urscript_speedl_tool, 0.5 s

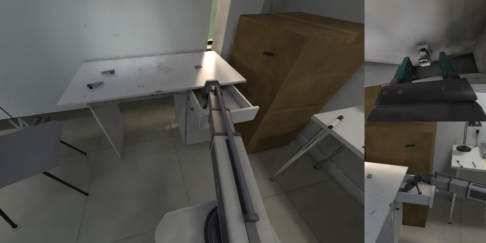R 183 561 789, 11 81 57, -98 0 19, 59. Camera 1250, 0 71 70, 100 0 0

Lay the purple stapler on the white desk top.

speedl(in_tool([0.011, 0.000, 0.015, 0.00, -0.03, 0.00]), a=5)
rq_move(95)
